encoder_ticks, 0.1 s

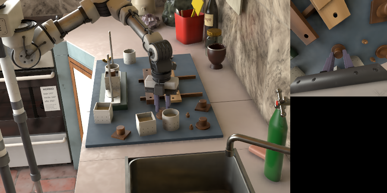R joints -25 114 107 96 -114 -72 46, 739 -187 45, 0 0 -100, 94 -34 0, 27. Torso joints 672. Base. Camera 641 -1421 767, 3 88 -48, 100 -6 -6
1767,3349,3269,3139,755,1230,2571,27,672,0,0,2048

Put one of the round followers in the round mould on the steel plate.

1762,3349,3258,3140,756,1220,2570,19,671,0,0,2048
